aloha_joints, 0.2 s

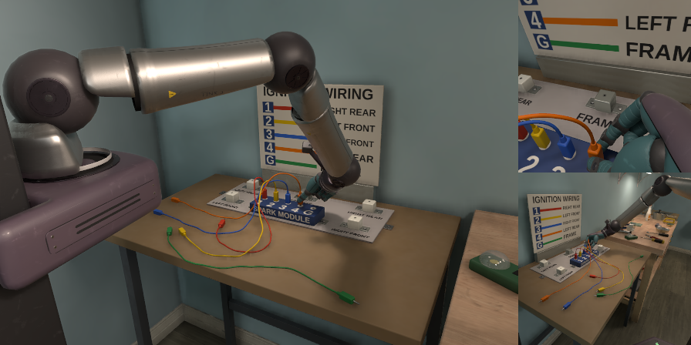R joints 43 87 25 57 52 39 -70, 673 -136 61, 4 67 -74, 100 -3 3, 1, tips 18 35 124, 16 56 126, 6 45 62, -10 43 56, -22 42 51. Torso joints 881. Base. Camera -294 -489 503, 84 43 -33, 44 -90 -5
[0.743, 1.526, 0.433, 1.000, 0.902, 0.678, -1.215, 0.01, 0.018, 0.035, 0.124, 0.016, 0.056, 0.126, 0.006, 0.045, 0.062, -0.010, 0.043, 0.056, -0.022, 0.042, 0.051, 0.881, 0.000, 0.000, 0.000]

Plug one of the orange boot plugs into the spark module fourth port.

[0.751, 1.538, 0.442, 1.001, 0.903, 0.678, -1.237, 0.00, 0.021, 0.071, 0.106, 0.024, 0.020, 0.104, 0.006, 0.045, 0.062, -0.010, 0.043, 0.056, -0.021, 0.041, 0.052, 0.881, 0.000, 0.000, 0.000]
